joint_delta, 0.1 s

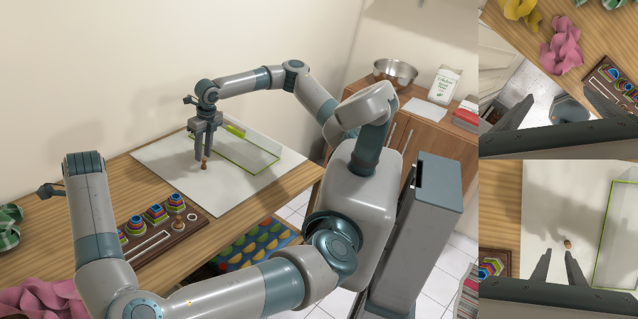R joints 98 52 -99 105 94 -86 75, 590 -307 90, 0 1 -100, -38 -92 0, 34. L joints 111 59 -94 106 104 -100 76, 553 368 226, -1 0 -100, 48 -88 0, 128. Torso joints 641. Base. Camera 86 917 1023, 23 -78 -58, -93 -36 11

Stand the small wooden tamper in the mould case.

R500523493480495501457500 L500500500499500499500500 B500500500
